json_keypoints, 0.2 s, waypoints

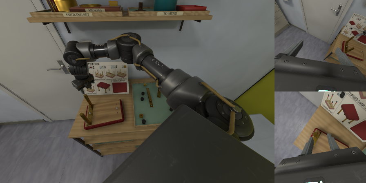R 670 -80 1048, 35 8 -93, 25 -97 1, 46. L 473 394 1265, 79 -17 -59, -27 -96 -9, 110. Base. Head -41 46. Camera 111 -52 1487, 52 -46 -72, -66 -76 0
{"right": {"points": [628.3, -89.7, 1160.3, 662.1, -48.0, 1048.0, 678.6, -112.0, 1048.7]}, "left": {"points": [378.2, 414.3, 1335.9, 455.6, 331.7, 1259.7, 490.7, 456.3, 1271.2]}, "base": [0.0, 0.0, 0.000], "head": [-0.715, 0.804]}

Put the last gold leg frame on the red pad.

{"right": {"points": [604.6, -133.9, 1165.8, 638.1, -93.3, 1053.0, 652.9, -157.6, 1053.5]}, "left": {"points": [377.9, 413.5, 1336.0, 455.4, 331.1, 1259.7, 490.4, 455.7, 1271.4]}, "base": [-0.1, 0.0, 0.000], "head": [-0.713, 0.804]}
